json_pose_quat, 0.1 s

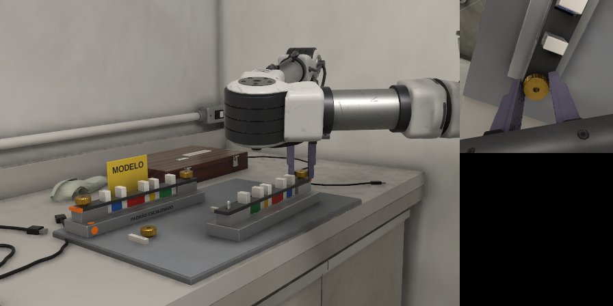R 638 -34 77, 1 0 -100, 72 69 1, 29. Camera -52 834 317, 71 -68 -18, -69 -72 -2
{"arm": {"position": [0.638, -0.034, 0.077], "rotation": [0.006, 0.393, 0.919, 0.001], "gripper": 0.029}}

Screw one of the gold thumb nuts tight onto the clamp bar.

{"arm": {"position": [0.638, -0.033, 0.078], "rotation": [0.006, 0.223, 0.975, 0.002], "gripper": 0.042}}
